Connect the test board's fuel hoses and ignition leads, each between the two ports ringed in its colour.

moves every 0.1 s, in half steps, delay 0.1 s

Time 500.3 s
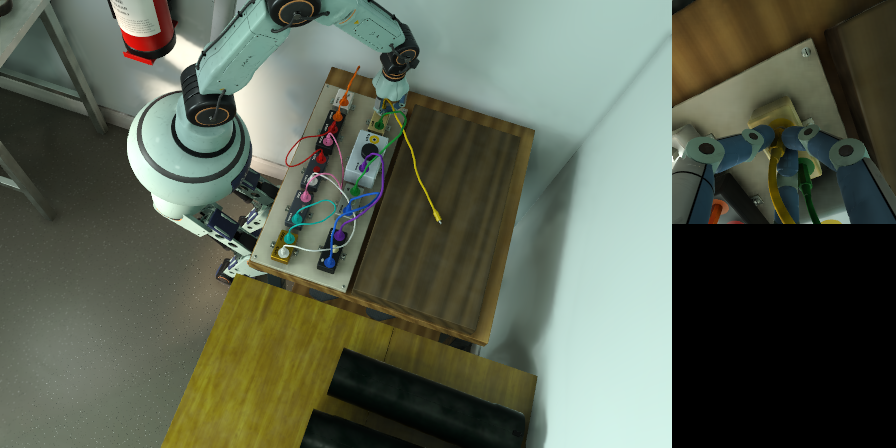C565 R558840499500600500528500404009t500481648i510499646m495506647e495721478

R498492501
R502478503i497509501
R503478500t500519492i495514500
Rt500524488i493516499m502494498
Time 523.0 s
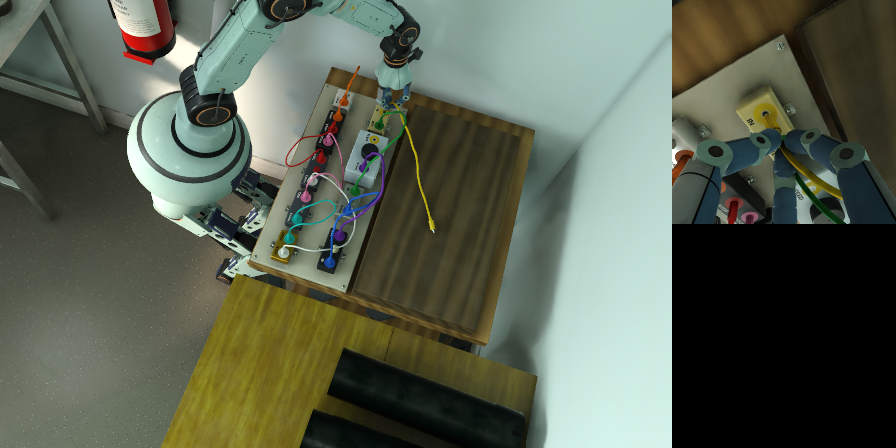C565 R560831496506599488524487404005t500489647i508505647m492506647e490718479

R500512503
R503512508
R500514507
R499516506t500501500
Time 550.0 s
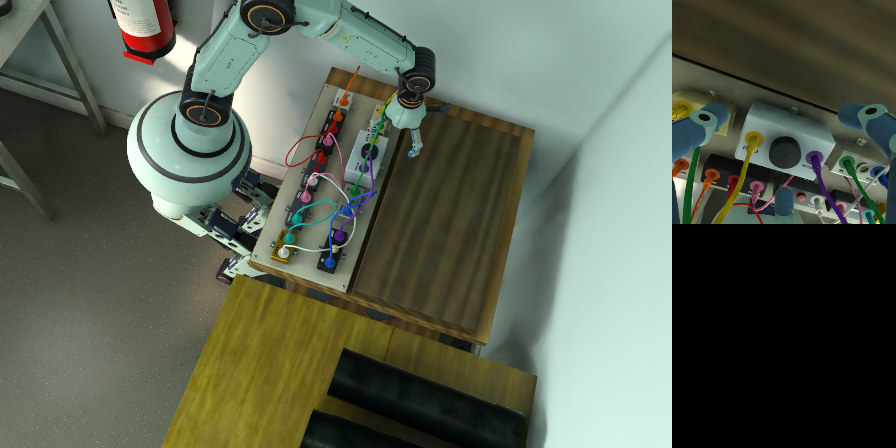C565 R565817461499600500457500410099t500442646i549528647m450529647e485716468

R606468469500484500500
R595462457500502500500
R577452439499518498500
R539442422500536497500
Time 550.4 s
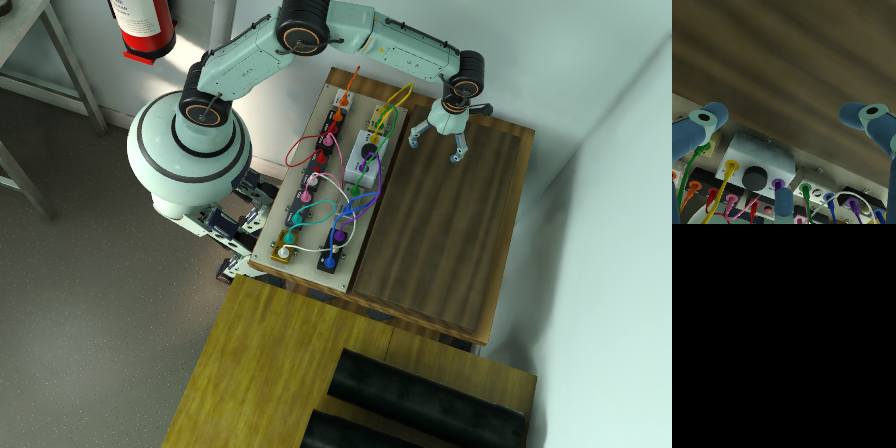C565 R587809453499600500463500407100t500442646i550529647m450529646e502726465

R505436412499546498500
R481440420499546498500
R472450438500540500500
R474464457500530500500
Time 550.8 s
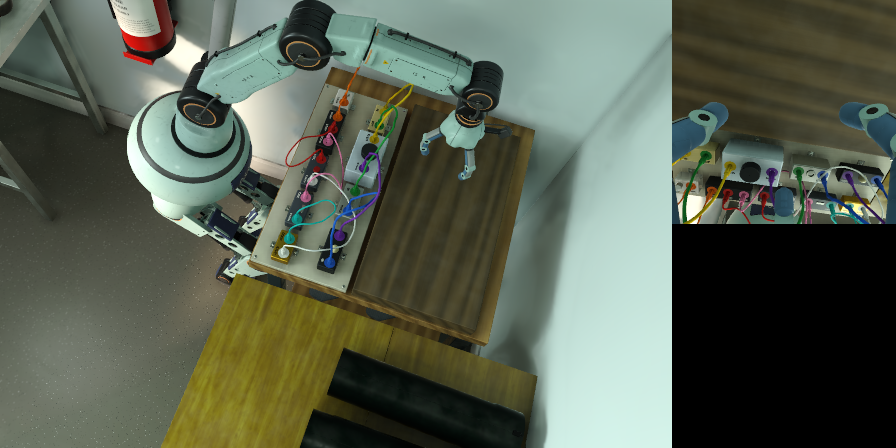C565 R587796436500600501436500423100t500442646i550529647m450529646e504729459

R482476471498520501500
R491486484498512501500
R497494492
R499498498500502500500
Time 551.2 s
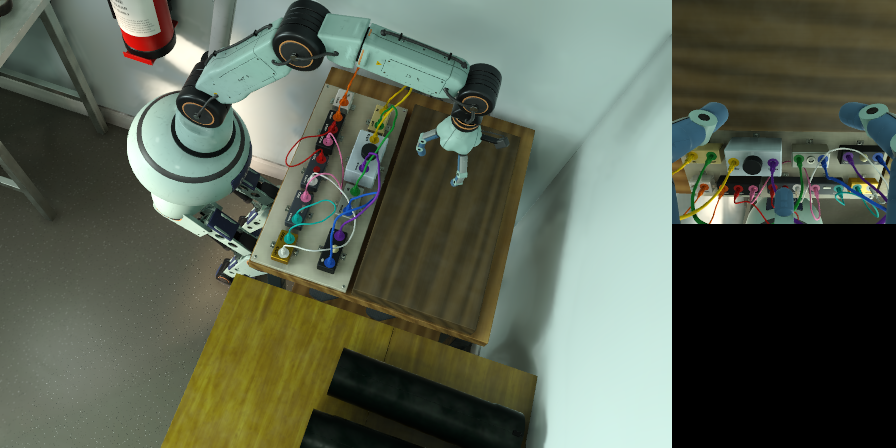C565 R584791430500600500426500433100t500442646i550529647m450529646e502727457

hold
R500500500
hold
hold
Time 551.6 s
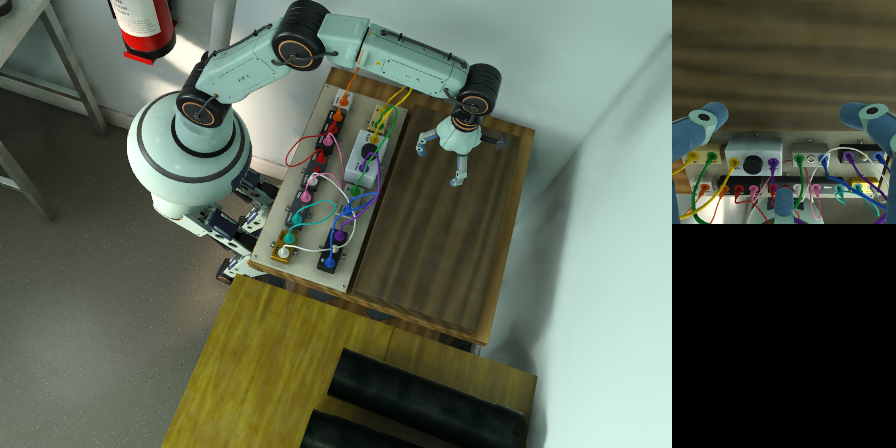C565 R584791430500600500425500434100t500442646i550529647m450529646e502727457

hold
hold
hold
hold
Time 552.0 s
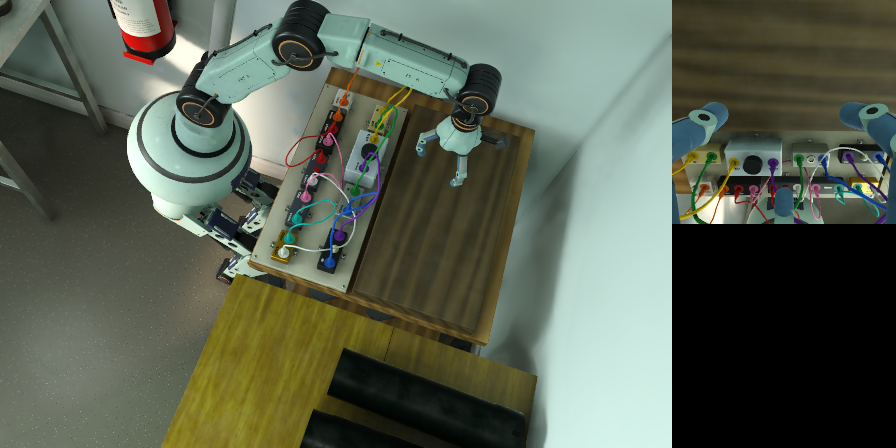C565 R584791430500600500425500434100t500442646i550529647m450529646e502727457

done
